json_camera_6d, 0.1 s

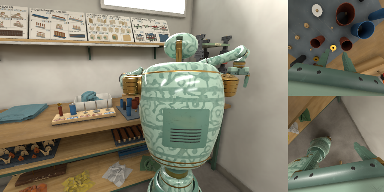R 613 -70 929, 1 97 26, 100 1 -7, 110. L -28 -26 1341, 0 97 25, -86 -12 49, 42. Base. Camera 445, -1 -97 -26
{"right": {"position": [0.613, -0.070, 0.929], "rotation": [0.073, -0.258, 0.963, 0.997, 0.008, -0.073], "gripper": 0.110}, "left": {"position": [-0.028, -0.026, 1.341], "rotation": [-0.510, 0.215, -0.833, -0.860, -0.123, 0.495], "gripper": 0.042}, "base": [0.000, 0.000, 0.000]}

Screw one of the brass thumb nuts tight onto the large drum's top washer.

{"right": {"position": [0.612, -0.070, 0.929], "rotation": [0.073, -0.258, 0.963, 0.997, 0.009, -0.073], "gripper": 0.110}, "left": {"position": [-0.012, -0.017, 1.353], "rotation": [-0.504, 0.226, -0.834, -0.864, -0.126, 0.488], "gripper": 0.042}, "base": [0.000, 0.000, 0.000]}
